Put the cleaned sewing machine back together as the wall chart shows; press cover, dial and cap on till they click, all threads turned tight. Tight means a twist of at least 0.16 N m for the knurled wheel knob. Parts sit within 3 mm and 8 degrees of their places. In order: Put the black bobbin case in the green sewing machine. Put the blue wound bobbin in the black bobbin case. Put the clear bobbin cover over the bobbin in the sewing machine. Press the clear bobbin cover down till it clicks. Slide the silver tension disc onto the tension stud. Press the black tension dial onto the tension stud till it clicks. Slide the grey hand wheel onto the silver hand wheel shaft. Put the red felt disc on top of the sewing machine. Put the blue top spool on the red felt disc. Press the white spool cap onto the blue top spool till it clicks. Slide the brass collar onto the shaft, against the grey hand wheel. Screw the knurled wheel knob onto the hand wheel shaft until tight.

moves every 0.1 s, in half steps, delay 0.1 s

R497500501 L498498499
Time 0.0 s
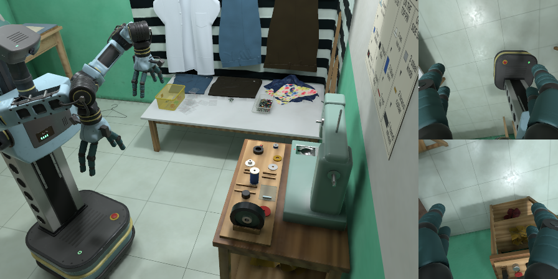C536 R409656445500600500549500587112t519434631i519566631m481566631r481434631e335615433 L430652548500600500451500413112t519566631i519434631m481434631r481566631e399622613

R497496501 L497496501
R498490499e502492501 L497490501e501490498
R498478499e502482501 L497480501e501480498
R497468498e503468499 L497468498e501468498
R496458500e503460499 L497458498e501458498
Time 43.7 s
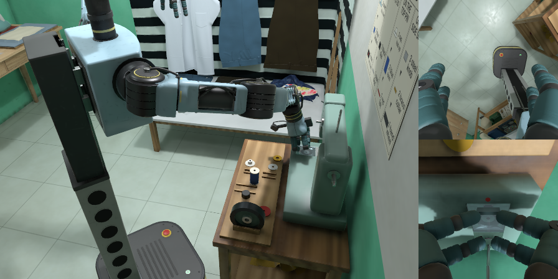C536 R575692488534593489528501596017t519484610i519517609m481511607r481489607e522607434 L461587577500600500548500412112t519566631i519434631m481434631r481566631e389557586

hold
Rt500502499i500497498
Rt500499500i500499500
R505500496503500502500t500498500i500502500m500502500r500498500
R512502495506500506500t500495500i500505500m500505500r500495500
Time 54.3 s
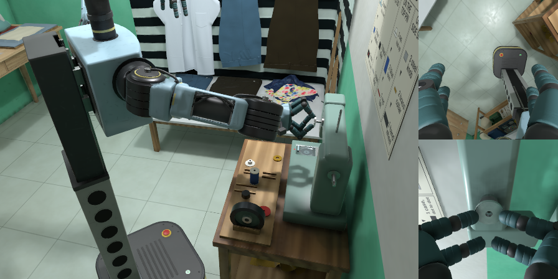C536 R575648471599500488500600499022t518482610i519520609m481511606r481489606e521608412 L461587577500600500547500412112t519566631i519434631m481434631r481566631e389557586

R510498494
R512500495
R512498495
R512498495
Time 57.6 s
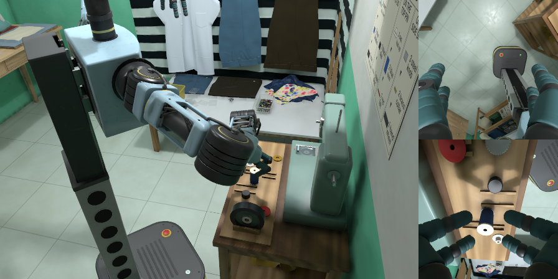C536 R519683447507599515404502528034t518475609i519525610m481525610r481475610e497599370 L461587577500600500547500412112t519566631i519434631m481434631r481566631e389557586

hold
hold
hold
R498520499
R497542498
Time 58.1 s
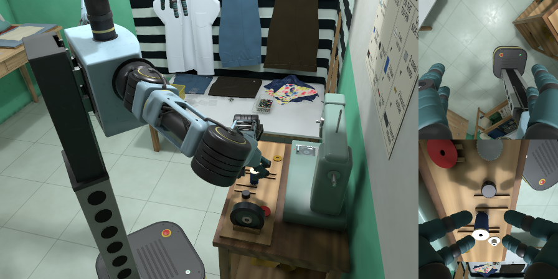C536 R519684446505598517404500528034t518475609i519525610m481525610r481475610e497599370 L461587577500600500547500412112t519566631i519434631m481434631r481566631e389557586

R496562500
R498566499
R498562499
R498550499500500500500
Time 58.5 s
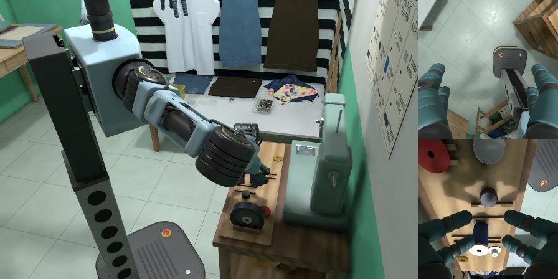C536 R519693446505599516404500528034t518475609i519525610m481525610r481475610e499602372 L461587577500600500547500412112t519566631i519434631m481434631r481566631e389557586

R496530500
hold
hold
R498500499
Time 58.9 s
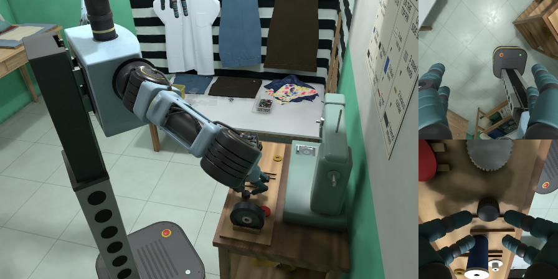C536 R518699446504599516404500528034t518475609i519525610m481525610r481475610e501604374 L461587577500600500547500412112t519566631i519434631m481434631r481566631e389557586

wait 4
R500498500
hold
hold
hold
Rt500505499i500496499m500496499r500504499
hold
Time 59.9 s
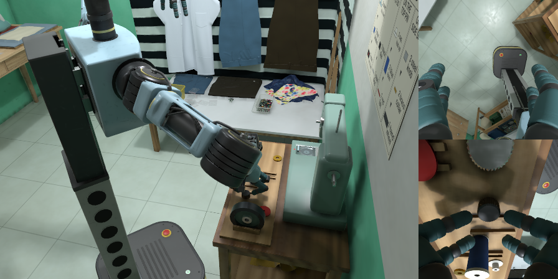C536 R519699446504599516404500528034t518475609i519525610m481525610r481475610e501604374 L461587577500600500547500412112t519566631i519434631m481434631r481566631e389557586

Ri500496499m500496499r500504499
Rt500505500i500495500m500495500r500505500
Ri500495500m500495500r500505500
Rt500505500i500495500m500495500r500505500
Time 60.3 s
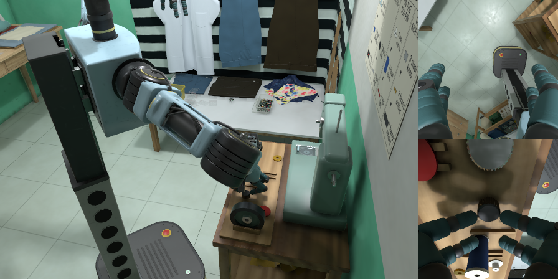C536 R519699446504599516404500528022t518481609i519520609m481520609r481480609e501604374 L461587577500600500547500412112t519566631i519434631m481434631r481566631e389557586

Rt500505500i500495500m500495500r500505500
Rt500499500i500500499m500495500r500505500
Ri500501500m500495500r500505500
Rm500495500r500504500
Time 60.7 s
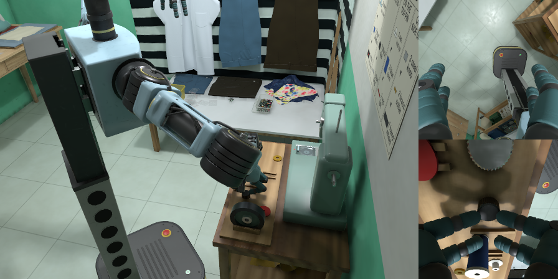C536 R519699446504599516404500528017t518484609i519517609m481514609r481486609e501604374 L461587577500600500547500412112t519566631i519434631m481434631r481566631e389557586

Rt500503499i500497499m500499499r500501499
Rt500505498i500494497m500498497r500502497
Rt500505498i500493497m500497497r500503497
hold
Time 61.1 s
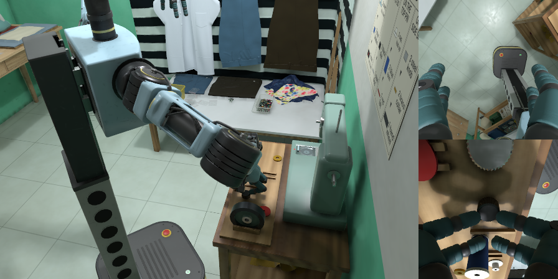C536 R519699446504599516404500528016t518484609i519517609m481510607r481490607e501604374 L461587577500600500547500412112t519566631i519434631m481434631r481566631e389557586

hold
Rt500505498
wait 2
R499480502498500499500
R503458504498500495500
R518436517493500475500t500504498m500501501r500499501
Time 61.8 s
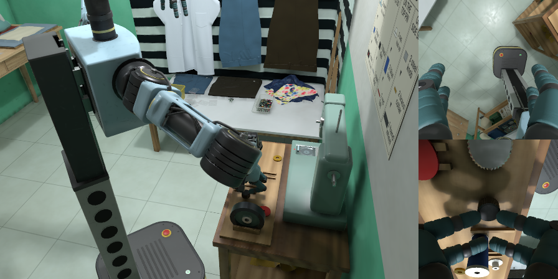C536 R519696447505599516404501528016t519485609i519517610m481509606r481491606e501603374 L461587577500600500547500412112t519566631i519434631m481434631r481566631e389557586

R538424531487498454500t500503498i500494497m500502501e517492514
R553422544482498437500i500493496m500501500
R562422549480500429500t500504498
R563424551481500427500m500499499r500501499
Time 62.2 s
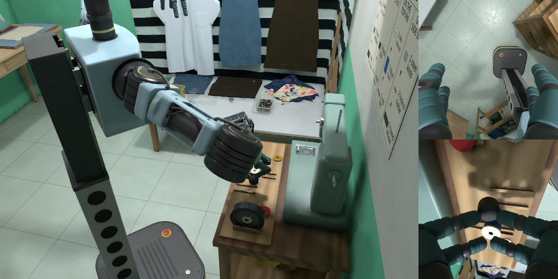C536 R528683452535593507409533525016t519484609i519517610m481510606r481491607e505603378 L461587577500600500547500412112t519566631i519434631m481434631r481566631e389557586

R563424551480500425500
R563426551480500425500i500493495
R563426551480500425500
R563428551480500425500
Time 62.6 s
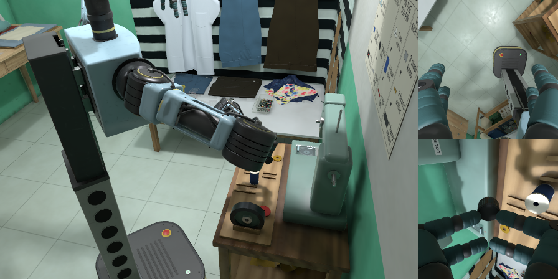C536 R540670461572570497432571519016t519484609i519517609m481509606r481491606e514608391 L461587577500600500547500412112t519566631i519434631m481434631r481566631e389557586

R564428550480498425500e537514594
R564430550480498425500e531508591
R568430547480498425500e524506587
R579434540480500429500
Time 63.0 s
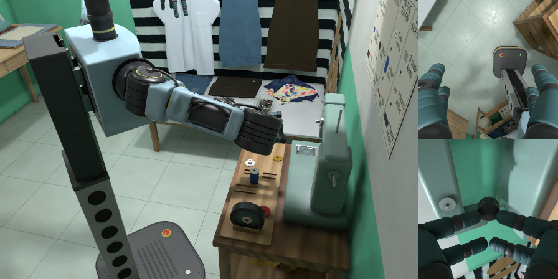C536 R552657470595531492469595508016t519484609i519517609m481509606r481492606e519610406 L461587577500600500547500412112t519566631i519434631m481434631r481566631e389557586

R588440531482500437500
R587460512488500456500
R573478497493498475500
R546492492
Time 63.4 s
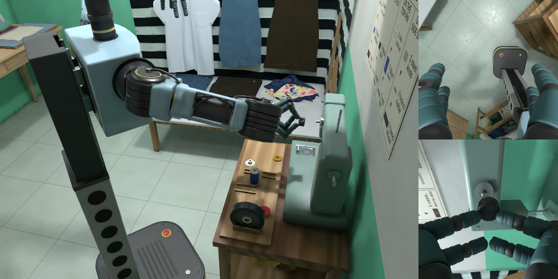C536 R565648474599503490497600501016t519484609i519517609m481509606r481492606e521610413 L461587577500600500547500412112t519566631i519434631m481434631r481566631e389557586

hold
R505498496498500499500i500494497m500501501r500499501
Rt500503498i500496498m500502502r500497502
Rt500502498m500503502
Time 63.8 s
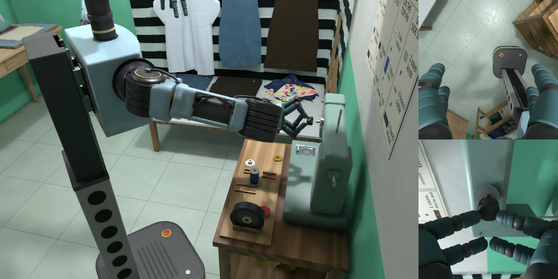C536 R570648473600500491500600499016t519484609i519517609m481510607r481491606e521609412 L461587577500600500547500412112t519566631i519434631m481434631r481566631e389557586

R501500498
R505500496t500502499
R507500495
R510498494
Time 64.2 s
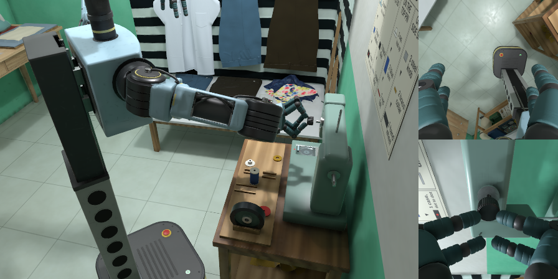C536 R570648472600500490500600499016t519484609i519517609m481512608r481489608e521609412 L461587577500600500547500412112t519566631i519434631m481434631r481566631e389557586

R510498494
R513498493
R512498495
R512498495502500501500
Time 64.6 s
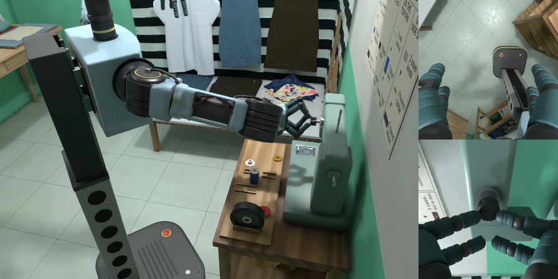C536 R573648472600500490500600499016t519484609i519517609m481512608r481489608e521609411 L461587577500600500547500412112t519566631i519434631m481434631r481566631e389557586

R512498495
R513498493
R511500492
R507500495
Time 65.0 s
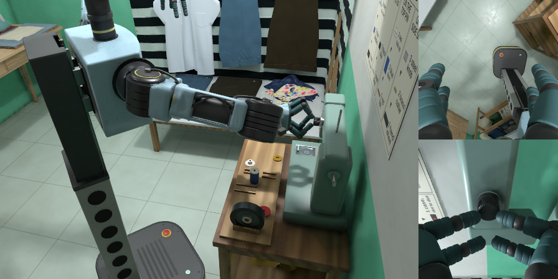C536 R575648471600501490499600500016t519484609i519517609m481512608r481489608e521608411 L461587577500600500547500412112t519566631i519434631m481434631r481566631e389557586

Rm500499500
R501500498t500503498i500495497m500499499r500501499
hold
Rm500499499
